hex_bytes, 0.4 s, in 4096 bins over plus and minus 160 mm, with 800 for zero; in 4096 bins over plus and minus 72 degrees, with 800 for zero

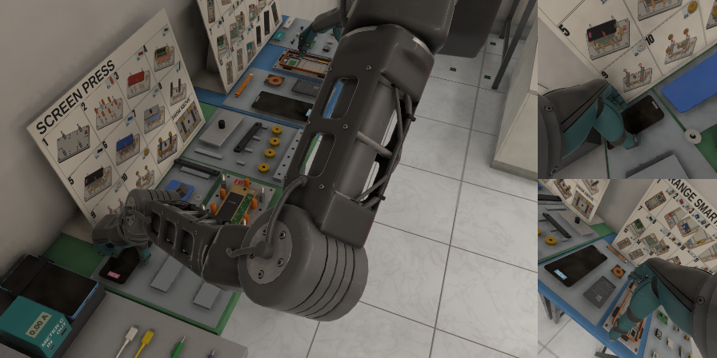R 159 710 1111, 0 100 0, -98 0 21, 96, tips 15 -12 123, 21 106 124, 4 106 125, -13 107 122. L -260 787 532, 0 100 0, 92 0 -39, 39, tips 15 -9 125, 15 -83 125, 7 -43 74, -10 -40 66. Base. Camera 801, 1 73 68, 100 -2 0

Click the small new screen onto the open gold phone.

800800800800800800000800800800800800800800800800800800800800800800800800800C768077887F28058607F28008037EF8008007E5800800800
